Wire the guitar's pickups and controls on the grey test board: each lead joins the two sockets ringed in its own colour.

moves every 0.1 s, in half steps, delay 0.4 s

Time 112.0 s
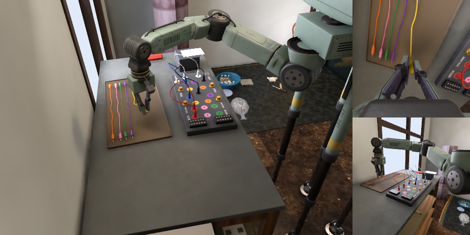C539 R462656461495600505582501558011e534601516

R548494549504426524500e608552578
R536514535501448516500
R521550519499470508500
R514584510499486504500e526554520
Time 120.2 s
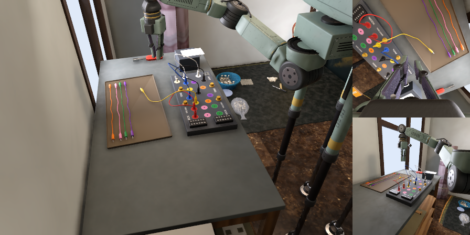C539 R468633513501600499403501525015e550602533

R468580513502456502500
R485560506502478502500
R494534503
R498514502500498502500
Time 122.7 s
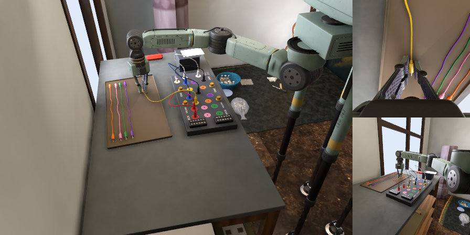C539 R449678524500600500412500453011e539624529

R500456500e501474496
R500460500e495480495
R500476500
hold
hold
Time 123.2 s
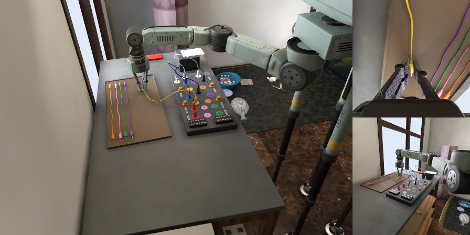C539 R449672524500600500412500453010e539620529

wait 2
R507484493500512500500
R518464483498528500500
R533440466494552499500
R545428454489572498500e530466522
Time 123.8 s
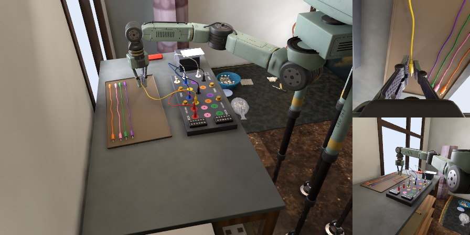C539 R449669524500600500412500453010e539619528

R552438445484590499500e546474533
R557454440476602502500e562490547
R561470438473606506500e580502556
R563476435471606511500e590502556
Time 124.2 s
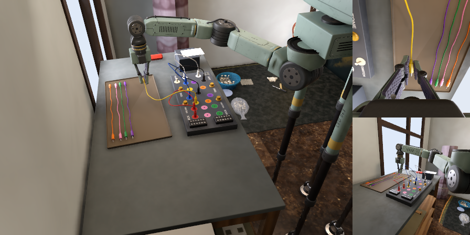C539 R455658518500600496401499486010e544614532

R561478436474604516500
R559480436479600520500
R555488440483592521500e579480528
R548498448487578518500e561470514
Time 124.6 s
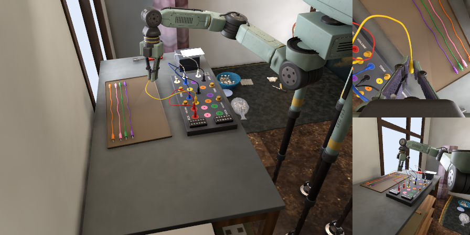C539 R468651505486598484418498558010e560613543

R535532466492552511500e538488510
R521570482497528507500e518518509
R512600496498512502500e512538512
R510608498e506552511
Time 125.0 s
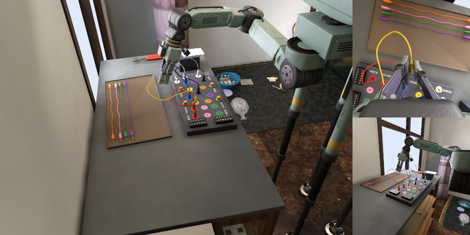C539 R478648494464593488465498594010e573611548

R510588500e506546509
R512560500e509530507
R512530502e511512504
R512510502
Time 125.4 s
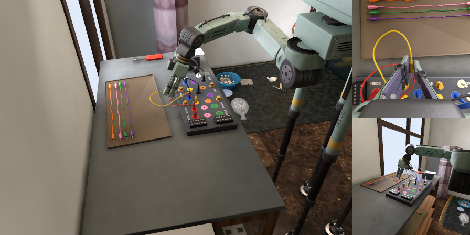C539 R483666491458591494484499599010e579615551

R511490504499500496500
R511480502501500492500
R513478504503500481500
R514482502505500471500
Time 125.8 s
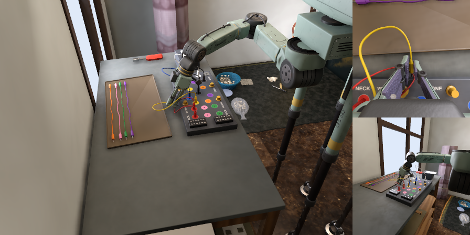C539 R485674491458591494484500599010e580619552

R514488502506500465500
R514490502506500465494e449466476
R511476502504500473494e462464478
R504454499503500481495
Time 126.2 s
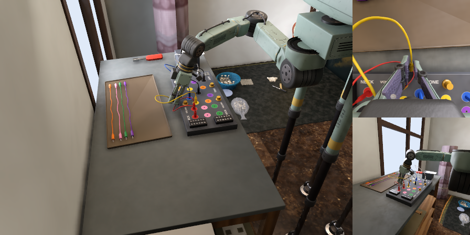C539 R487671491467594495484500599011e579616551

R502420500502500488500
R502392500502500489500e488446478
R502374502501500492500e492436473
R504366499501500492500e491434469
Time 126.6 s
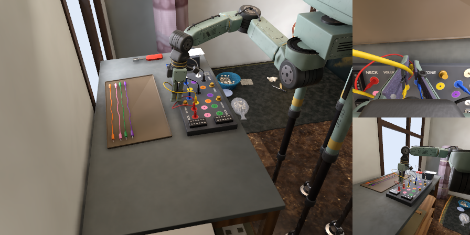C539 R489667492488599498484500599010e570609547

R504368501501500492500e491440467
R505376505503500493500e485458472
R514406524e497488492
R526444547500500500500e520506513
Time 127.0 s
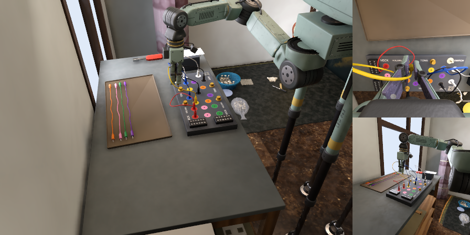C539 R490643492495600499484500599010e568598542

R539480577499500504500e562512533
R548506596499500508500e590516542
R545544588498500511500e592536546
R533578566498500511500e576556543
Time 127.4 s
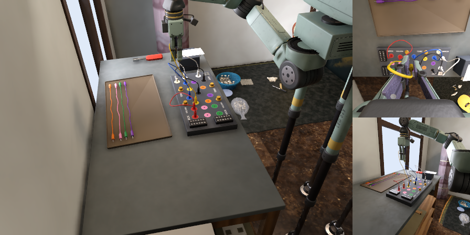C539 R493620495499600500484500599010e566590538

R516608536500500510500e557570537
R509628519500500510500e546578533
R506630509498500511500e539580526
R505620507498500511500e540574520
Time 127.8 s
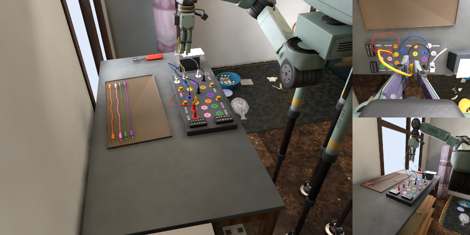C539 R502624513492600498484500599010e582594546

R505592503
R502564502
R500532500500500502500
hold
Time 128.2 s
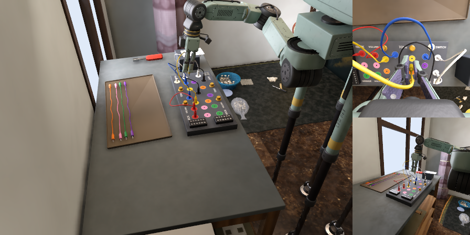C539 R503651517485599497484500599010e592610553

hold
hold
R500500500
hold
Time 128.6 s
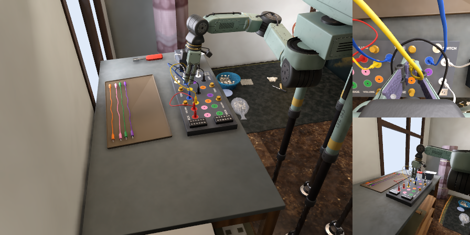C539 R504663517482598497484500599010e596619555

hold
R500508502499500496500
R499514504499500492500
R498518502
R498516502
R500516500
R500518500
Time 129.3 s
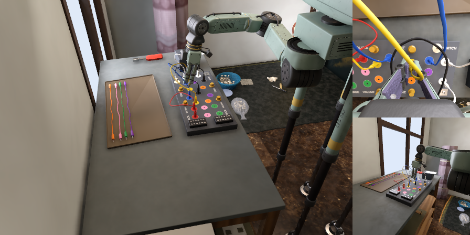C539 R504664517484599497484501599010e595620555

R500520500
R500522500
R500522500e500504500
R500526500e504506501
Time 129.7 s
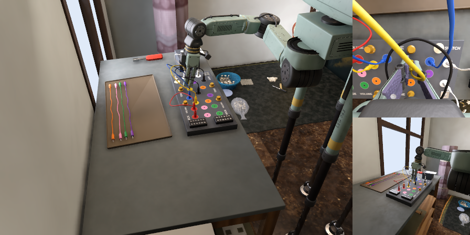C539 R504667517485599496484501599010e595622555

R500524502
hold
hold
R500514502500500498510
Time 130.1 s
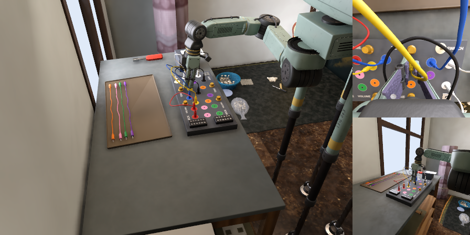C539 R504669517485599497484501599010e595622555

R500512502500500498505
R498502500
R500486500
R500470500
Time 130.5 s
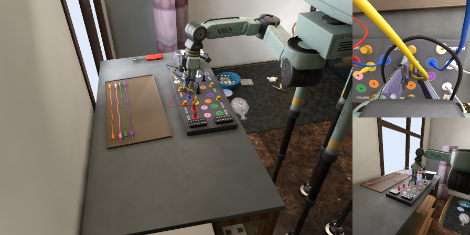C539 R504670517485599497484501599010e595622555

R500450500
R500414500e497452494
R500384500e490436489
R500368500e488432486
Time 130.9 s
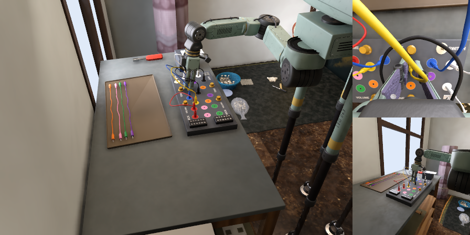C539 R504669518486599496484501599015e595623555

R500362498500500500500e485430482
R495374493500504500500e480430479
R485392484500510500500e468434475
R461426462502522498500e446438468
